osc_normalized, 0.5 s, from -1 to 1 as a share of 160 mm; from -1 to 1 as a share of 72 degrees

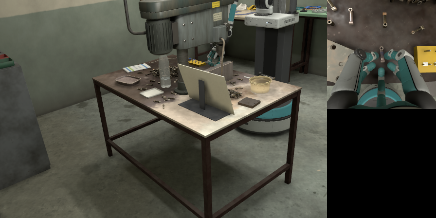R 655 4 28, 53 -6 -84, -70 -60 -40, 34, tips 0 -25 146, 23 -7 147, 14 20 146, -16 21 148, -23 -7 146. Base. Camera 2238 1587 728, -51 -75 -42, -79 60 -9

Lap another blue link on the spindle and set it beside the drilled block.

[-0.066, 0.008, 0.218, -0.001, 0.002, 0.000, 0.58, 0.000, 0.000, 0.000, 0.000, 0.000, 0.000, 0.000, 0.000, 0.000, 0.016, -0.016, -0.014, 0.000, 0.000, 0.000, 0.000, 0.000, 0.000]
